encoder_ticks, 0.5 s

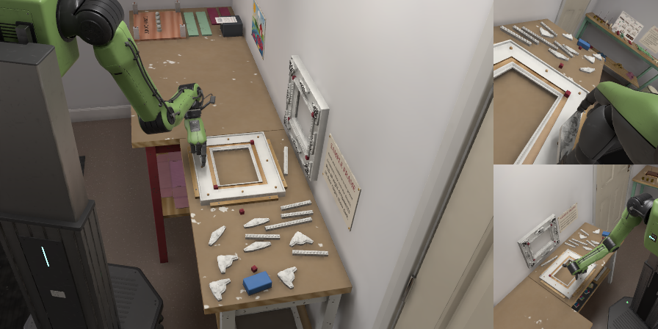R joints 6 18 73 -111 155, 323 -387 85, 5 -3 -100, -94 -33 -4, 60, tips 15 -4 125, 15 97 125, 6 45 62, -10 43 56. Torso joints 920. Base. Camera -998 -690 1171, 76 8 -64, 13 -99 3
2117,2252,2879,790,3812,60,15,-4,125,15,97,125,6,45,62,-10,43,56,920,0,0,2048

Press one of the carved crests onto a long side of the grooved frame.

2185,2235,2696,867,3790,44,15,9,126,15,85,127,6,44,63,-10,43,55,920,0,0,2048
